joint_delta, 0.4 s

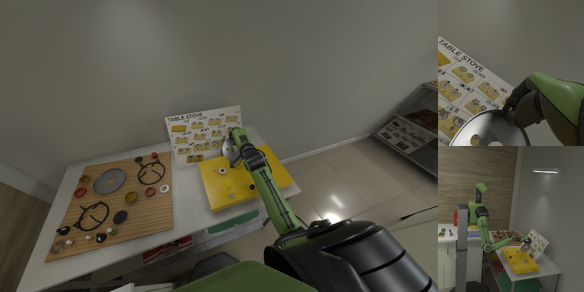R joints 3 18 109 -31 18, 604 -253 1064, 71 -4 -70, 70 -5 71, 0, tips 15 42 123, 25 53 125, 6 53 124, -10 38 58. Torso joints 828. Base. Head -18 48. Camera 125 -25 1581, 64 -21 -74, -31 -95 0

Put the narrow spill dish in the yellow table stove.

R502498500497497500t505533482i494482491m498484491r500500500 B500500397
